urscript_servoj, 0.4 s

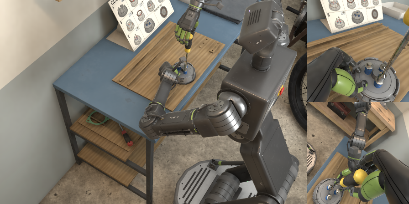R joints 105 65 -100 109 125 -67 -53, 404 -209 272, 1 0 -100, -1 100 0, 37, tips 15 22 124, 21 73 125, 4 75 125, -13 75 121, -28 77 109. L joints 52 11 -84 85 -146 35 -101, 442 -182 56, -21 -62 -76, -94 33 -1, 10, tips 19 -28 124, 17 -63 124, 7 -44 73, -10 -41 65, -21 -39 59. Torso joints 466. Base. Camera -167 980 1434, 34 -53 -78, -84 -55 1
servoj([1.8240, 1.1327, -1.7371, 1.8944, 2.1828, -1.1639, -0.9249]) # right
rq_move(156) # right
set_thumb([0.015, 0.022, 0.124]) # right
set_index([0.021, 0.073, 0.125]) # right
set_middle([0.004, 0.075, 0.125]) # right
set_ring([-0.013, 0.075, 0.121]) # right
set_little([-0.028, 0.077, 0.109]) # right
servoj([0.9059, 0.1858, -1.4602, 1.4805, -2.5543, 0.6046, -1.7648]) # left
rq_move(228) # left
set_thumb([0.019, -0.028, 0.124]) # left
set_index([0.017, -0.063, 0.124]) # left
set_middle([0.007, -0.044, 0.073]) # left
set_ring([-0.010, -0.041, 0.065]) # left
set_little([-0.021, -0.039, 0.059]) # left
set_torso([0.466])
set_base([0.000, 0.000, 0.0000])

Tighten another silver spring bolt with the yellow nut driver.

servoj([1.8243, 1.1330, -1.7384, 1.8934, 2.1848, -1.1647, -0.9262]) # right
rq_move(154) # right
set_thumb([0.015, 0.021, 0.124]) # right
set_index([0.021, 0.074, 0.126]) # right
set_middle([0.004, 0.073, 0.125]) # right
set_ring([-0.013, 0.074, 0.121]) # right
set_little([-0.027, 0.075, 0.109]) # right
servoj([0.8994, 0.1822, -1.4687, 1.4636, -2.5551, 0.6073, -1.7688]) # left
rq_move(221) # left
set_thumb([0.016, -0.027, 0.124]) # left
set_index([0.016, -0.066, 0.125]) # left
set_middle([0.007, -0.044, 0.072]) # left
set_ring([-0.010, -0.041, 0.064]) # left
set_little([-0.021, -0.039, 0.058]) # left
set_base([0.000, 0.000, 0.0001])
